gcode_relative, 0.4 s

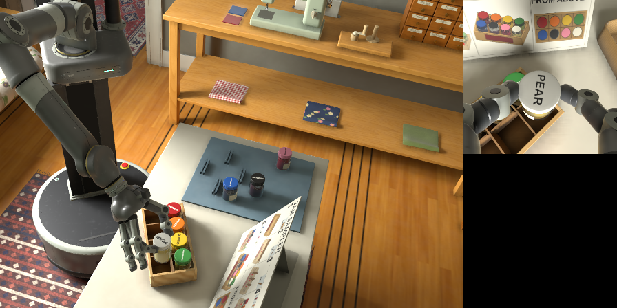R 798 100 958, 60 46 -65, 61 -79 0, 43, tips 0 -35 176, 30 100 175, 0 31 178, -30 98 176. Base. Camera 1603 -92 2087, -65 31 -69, 35 93 8

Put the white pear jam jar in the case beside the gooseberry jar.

G91 G1 X0.3 Y0.3 Z-37.7 A-0.1 B0.0 C0.6 S28.3
